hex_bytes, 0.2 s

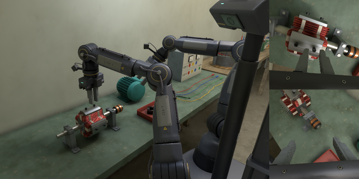R 36 352 905, -61 78 -11, -18 0 98, 80. L -186 411 791, 1 100 0, 52 0 85, 22. Base. Camera 599, 0 41 91, 100 -1 0

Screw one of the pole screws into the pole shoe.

80080080080080080044F7F27EB87C7FF8257E4CD4800800800
